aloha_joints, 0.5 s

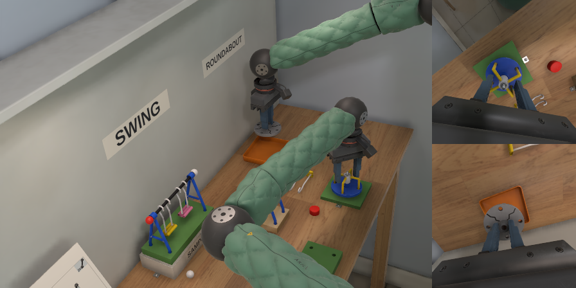R joints -48 136 29 88 122 -66 20, 846 -478 119, 0 0 -100, -1 100 0, 20. L joints 85 -12 -86 89 85 -95 60, 545 -409 63, 0 0 -100, 65 76 0, 46. Torso joints 530. Base. Camera 115 689 980, 52 -64 -56, -81 -58 -10
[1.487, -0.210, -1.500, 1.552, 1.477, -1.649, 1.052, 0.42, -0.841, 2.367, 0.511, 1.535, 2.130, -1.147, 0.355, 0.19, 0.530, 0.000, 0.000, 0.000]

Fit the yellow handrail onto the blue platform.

[1.510, -0.211, -1.469, 1.555, 1.500, -1.677, 1.063, 0.42, -0.840, 2.366, 0.511, 1.536, 2.130, -1.147, 0.355, 0.11, 0.530, 0.000, 0.000, 0.000]
